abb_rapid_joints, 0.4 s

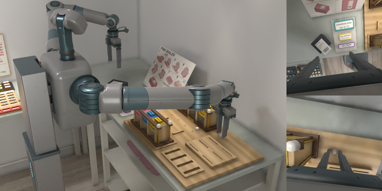R joints 88 26 -106 61 -83 74 -146, 761 -242 48, 0 0 -100, 1 -100 0, 34. L joints -22 115 24 120 110 -79 38, 455 445 269, 0 0 -100, 0 -100 0, 128. Torso joints 702. Base. Camera -306 -1423 1040, 41 80 -45, 89 -46 -1
T_ROB_R: MoveAbsJ [88.2,26.0,-106.1,60.7,-83.0,74.3,-146.4], vmax, fine, tool0;
T_ROB_R: g_MoveTo 34.0;
T_ROB_L: MoveAbsJ [-21.7,114.8,23.6,119.9,110.1,-78.6,37.7], vmax, fine, tool0;
T_ROB_L: g_MoveTo 128.0;
Set_torso [702.2];
Set_base [0.0,0.0,0.0];

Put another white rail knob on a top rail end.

T_ROB_R: MoveAbsJ [87.1,25.8,-106.3,60.2,-83.5,73.2,-146.5], vmax, fine, tool0;
